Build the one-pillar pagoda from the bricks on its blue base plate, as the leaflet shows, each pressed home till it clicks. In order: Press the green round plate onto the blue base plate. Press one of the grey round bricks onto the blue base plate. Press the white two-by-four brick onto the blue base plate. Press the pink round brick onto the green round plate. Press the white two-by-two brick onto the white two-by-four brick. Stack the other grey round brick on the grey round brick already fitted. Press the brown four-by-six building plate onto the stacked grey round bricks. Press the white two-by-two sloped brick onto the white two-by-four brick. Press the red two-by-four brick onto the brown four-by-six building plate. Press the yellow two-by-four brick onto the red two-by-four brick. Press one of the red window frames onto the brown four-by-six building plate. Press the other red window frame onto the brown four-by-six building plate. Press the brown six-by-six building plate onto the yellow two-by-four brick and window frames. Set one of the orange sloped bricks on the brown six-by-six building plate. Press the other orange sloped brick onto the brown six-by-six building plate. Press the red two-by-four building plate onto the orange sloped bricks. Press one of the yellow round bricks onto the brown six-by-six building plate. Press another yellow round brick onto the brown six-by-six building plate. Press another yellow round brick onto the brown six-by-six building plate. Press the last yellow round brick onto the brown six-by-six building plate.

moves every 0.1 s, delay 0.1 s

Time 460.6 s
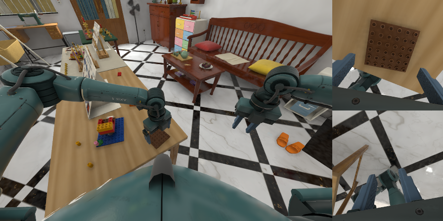C546 R581592315500600500590500456038e635533262 L496614323500600500572500569110e426538311 E499546

L496507504
L493514509500499500500
L492520509
L495521507
L498519503
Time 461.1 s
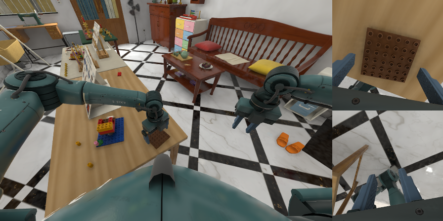C546 R581592314500600500590500455038e635533262 L494620326500600500572500570110e425541310 E499546

L499514501
L500507500
hold
hold
L500500500501500500460
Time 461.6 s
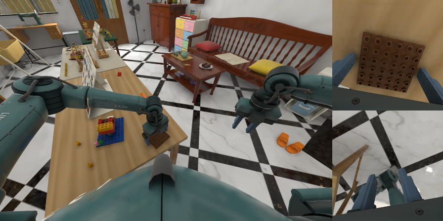C546 R581592315500600500590500455038e635533262 L494625326500600500572500570110e425544310 E499546

L500500500501500500460
L500500500500500500460
L500500500500500500460
L500500500500500500490
L500500500500500500490
L500500500500500500490
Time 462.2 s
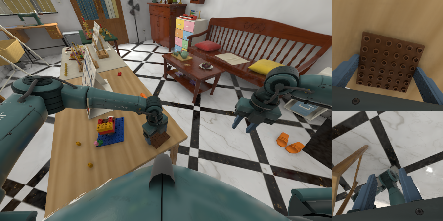C546 R581592315500600500590500455038e635533262 L494625326500600501572500570095e425544310 E499546

hold
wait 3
L498487500500501500500
L494474501500503500500
L483463502500507500500
L471461502499510500500
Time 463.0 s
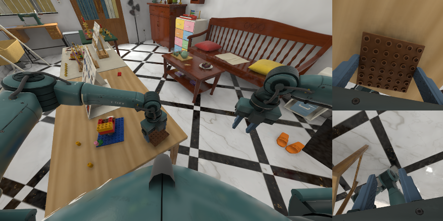C546 R581592315500600500590500456038e635533262 L492618326500600501574499567095e424541310 E499546

L462462503500511500500
L456466503500511500500
L452470504500511500500
L449473504500511500500
L448477504500511501500e463488469
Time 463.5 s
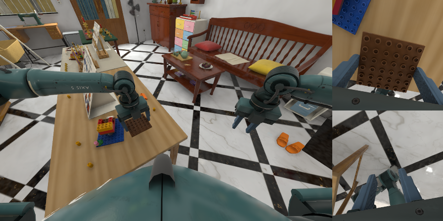C546 R581592315500600500590500455038e635533262 L468599328501600501587499550095e400530297 E499546

L447480504500511501500e468491469
L445485505500511501500e469496467
L445491505500511500500e472500467
L450501504500511500500
L459509503500509501500
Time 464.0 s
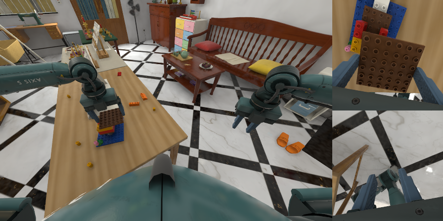C546 R581591315500600500590500455038e635533262 L440592331502600501595498531095e384528281 E499546

L474516502500506501500
L487518502500503501500
L496513501
L499505500
hold
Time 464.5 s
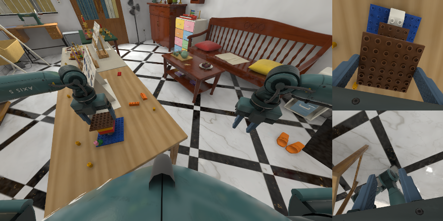C546 R581591314500600500590500455038e635533262 L433598332500600500597500526095e382531278 E499546

hold
L501503499500501499500
L501506498
L500507499500501499500
L500505501
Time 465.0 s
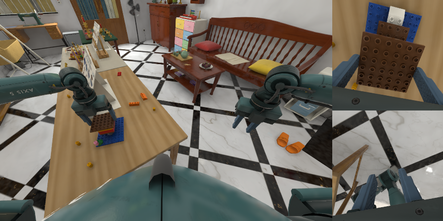C546 R581591315500600500590500456038e635533262 L433600331501600500597499525095e382532278 E499546

L499503502
L500503502
L500505500
L500508500
L500511499
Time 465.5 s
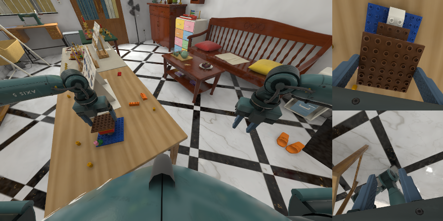C546 R581591315500600500590500456038e635533263 L433601332501600501597498525095e382533278 E499546

L500514499
L500514499
hold
L500507499
L500503499
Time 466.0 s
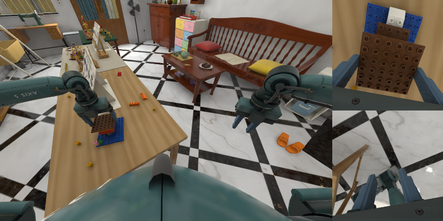C546 R581591315500600500590500456038e635533263 L433602332501600501597498525095e382533278 E499546

L500498499
L500494499
L500493499
hold
hold
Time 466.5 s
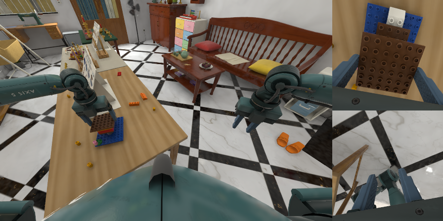C546 R581591315500600500590500455038e635533262 L433601331502600500597498525095e382532278 E499546

hold
L500503500
L500507500500500500510
L500506500500500500508
hold
hold
